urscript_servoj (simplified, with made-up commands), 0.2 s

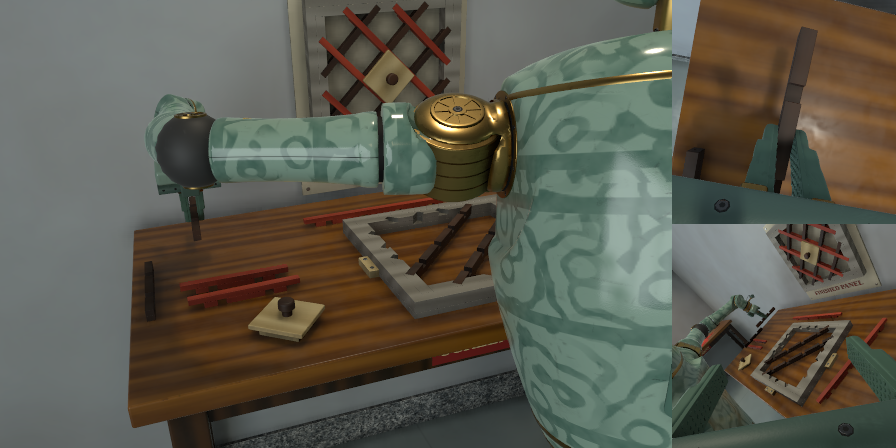R joints 20 51 49 118 -81 110 -42, 382 -349 329, 34 93 -15, 84 -37 -39, 110. L joints 130 88 -118 76 -112 78 -19, 503 660 85, 33 9 -94, 26 -97 0, 13. Torso joints 181. Base. Camera -542 371 484, 92 2 -38, 0 -100 -5
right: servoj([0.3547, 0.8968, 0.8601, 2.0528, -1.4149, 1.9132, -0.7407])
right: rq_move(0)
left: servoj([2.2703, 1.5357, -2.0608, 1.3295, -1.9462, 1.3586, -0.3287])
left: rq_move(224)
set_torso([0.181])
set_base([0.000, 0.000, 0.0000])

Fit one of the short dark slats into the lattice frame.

right: servoj([0.3544, 0.8968, 0.8613, 2.0529, -1.4149, 1.9138, -0.7406])
left: servoj([2.2620, 1.5865, -2.0210, 1.5550, -2.0209, 1.3939, -0.2691])
left: rq_move(254)
set_base([0.000, 0.000, 0.0002])
